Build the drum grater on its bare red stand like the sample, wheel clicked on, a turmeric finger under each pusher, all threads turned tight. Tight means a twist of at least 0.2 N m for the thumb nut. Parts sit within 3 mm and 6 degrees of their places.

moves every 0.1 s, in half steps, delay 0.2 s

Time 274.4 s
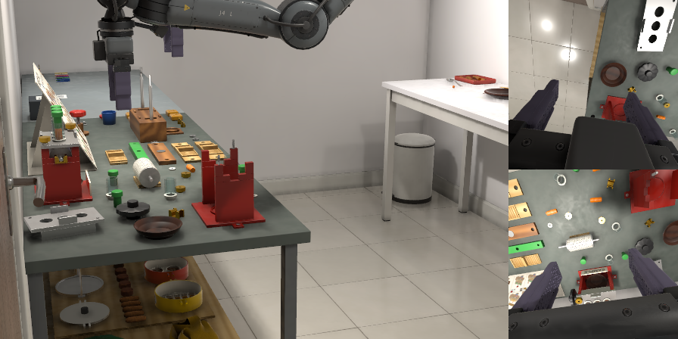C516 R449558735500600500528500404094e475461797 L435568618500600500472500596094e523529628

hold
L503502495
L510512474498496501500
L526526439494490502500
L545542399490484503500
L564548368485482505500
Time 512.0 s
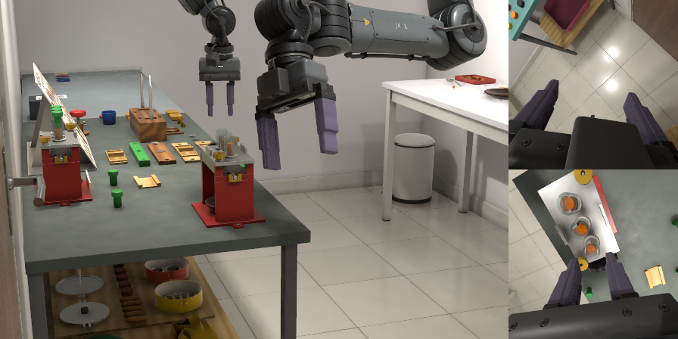C516 R479586692500600499400500494036e443491753 L517567506509588454428538558094e586532582

R406558563500492500500
R404562561500492500500e515482542
R406562561500492500500
R406560563500492502500
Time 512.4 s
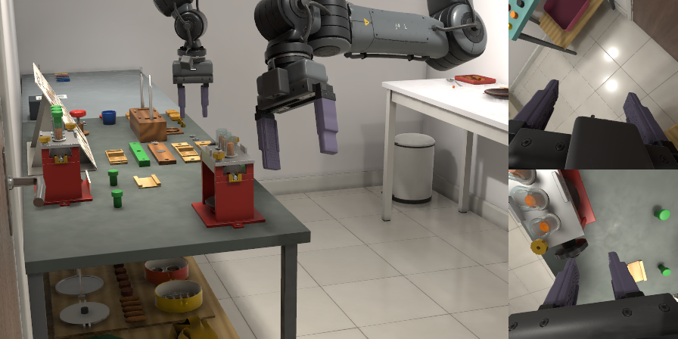C516 R461593705500600500401500488043e447486767 L517567506509588454428538558094e586532582

R408562563498492502500
R408562561498492500500
R408560561500492500500
R406560559500492502500
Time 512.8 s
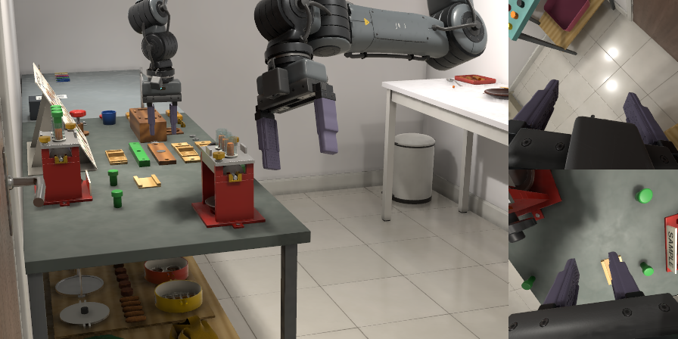C516 R440607719500600500402500482043e449485771 L517567506509588454428538558094e586532582

R408560559500492502500
R410558561500492500500
R416554557500494500500
R433544544500496502500
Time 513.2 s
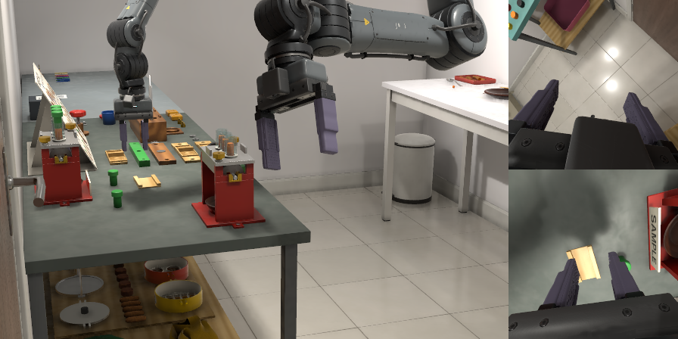C516 R420621732500600500403500476043e449491766 L517567506509588454428538558094e586532582

R455530529502496502500
R476514515
hold
hold
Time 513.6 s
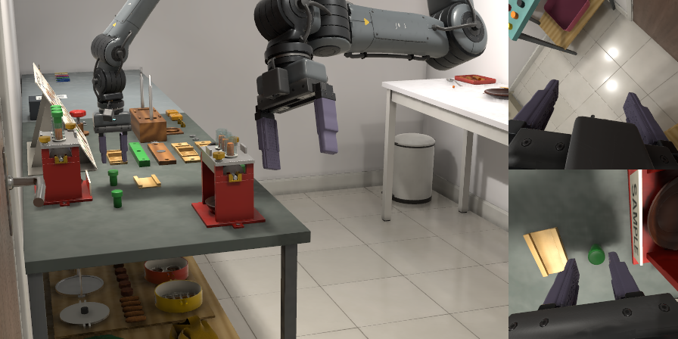C516 R406630742501600500404500471043e448500754 L517567506509588454428538558094e586532582

R500500502
hold
hold
R502518500
R502536498
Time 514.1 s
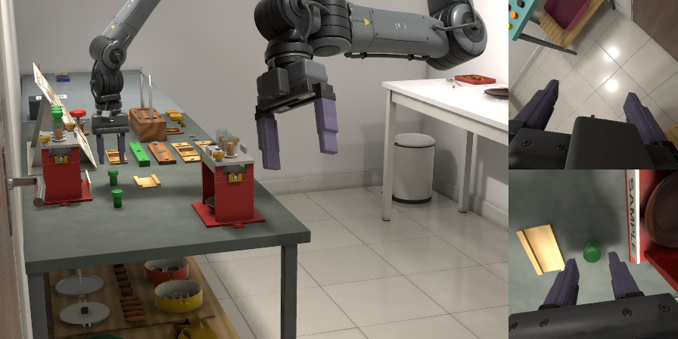C516 R404631742500600500404500471043e448501754 L517567506509588454428538558094e586532582

R504542496
R502534498
R500520502
hold
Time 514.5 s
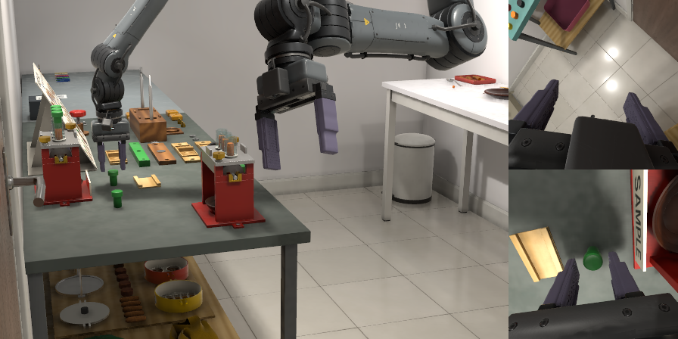C516 R405637742500600500404500471043e450507748 L517567506509588454428538558094e586532582

hold
R500500500500500500460
R500500500498500500460
R500500500500500500460
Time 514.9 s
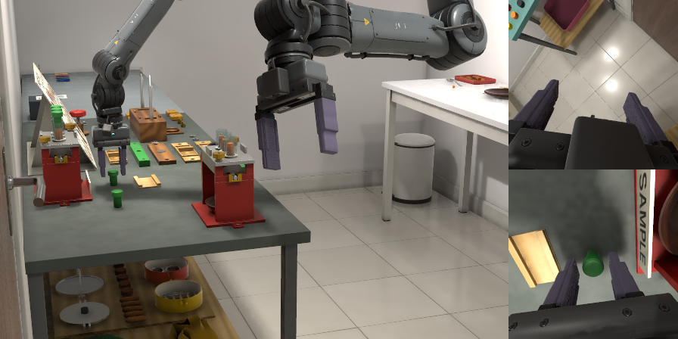C516 R405639742500600500404500471043e452510745 L517567506509588454428538558094e586532582

hold
R500500498500500500464
hold
hold
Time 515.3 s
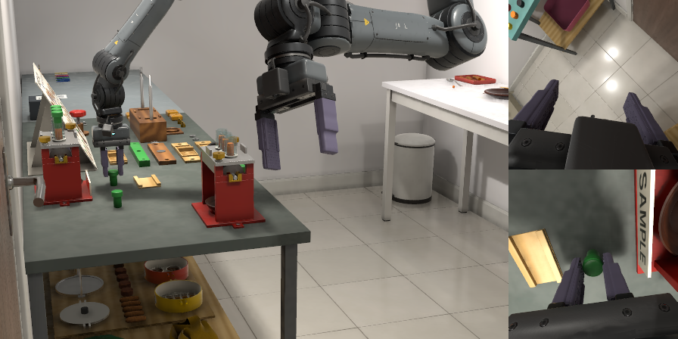C516 R405639742500600500404500471027e452510745 L517567506509588454428538558094e586532582

hold
R516488490500496500500
R535472475500490500500
R553456460500486500500
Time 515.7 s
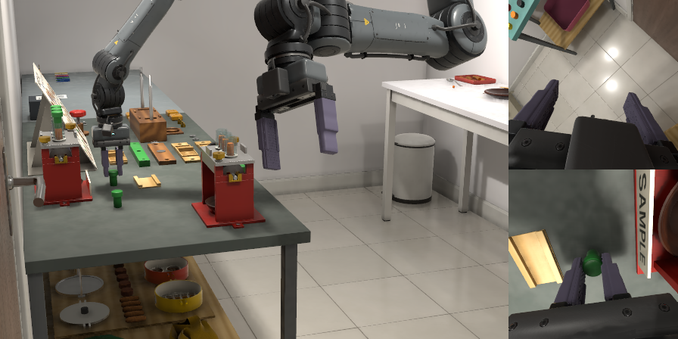C516 R405639741500600500404500471026e452510745 L517567506509588454428538558094e586532582

R568446448500482500500
R580440439500480500500
R586438435498478498500
R586436435498478498500
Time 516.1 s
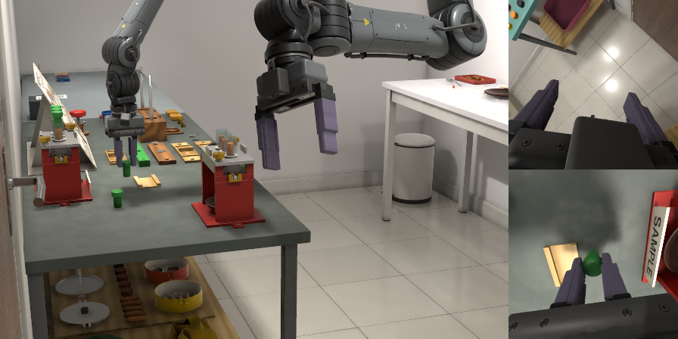C516 R420627731499600501409499458026e448495761 L517567506509588454428538558094e586532582

R586436435500478498500e493466516
R586436435500478498500e490472504
R586436433500478498500
R584436435500478498500
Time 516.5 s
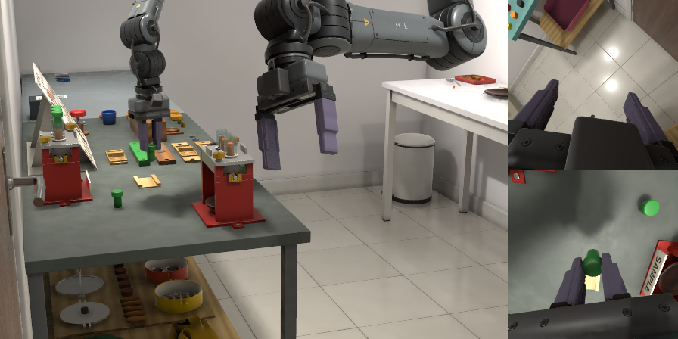C516 R436615718499600500416499445026e447489765 L517567506509588454428538558094e586532582

R584436437500478500500
R584436437500478500500
R584436435500478498500
R584438435500476498500
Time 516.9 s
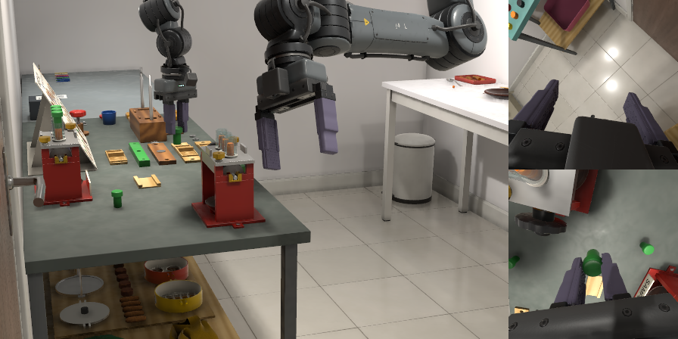C516 R455600704499600500427499432026e445485764 L517567506509588454428538558094e586532582

R584440437502474500500
R582450439502472500500e477510407
R578464442500474500500e483512400
R557492456500480500500
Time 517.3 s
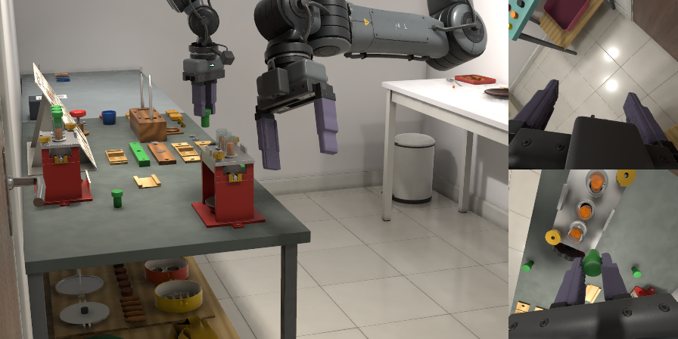C516 R473587690500600500441500420026e441486752 L517567506509588454428538558094e586532582

R533518475500488498500
R514520492500494498500
R504508498
hold
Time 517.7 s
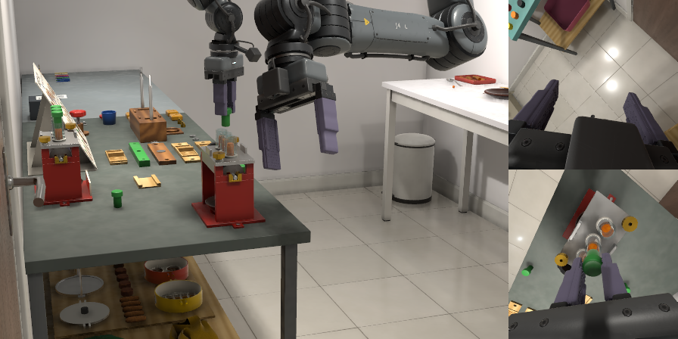C516 R484586682500600500452500412026e439490736 L517567506509588454428538558094e586532582

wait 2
R498502500
R496506500
R498510500
R500512500
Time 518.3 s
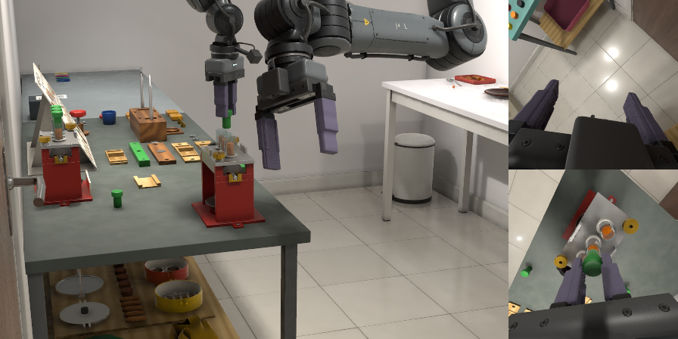C516 R484587682500600500452500412026e440491735 L517567506509588454428538558094e586532582

R500512500
R500512502
R500510502
R500510500
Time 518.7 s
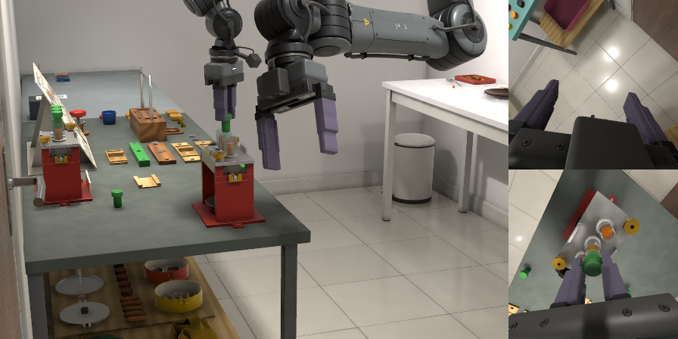C516 R483589682500600500452500412026e440492736 L517567506509588454428538558094e586532582

R500510498
R500512500
R500510500
R500508500
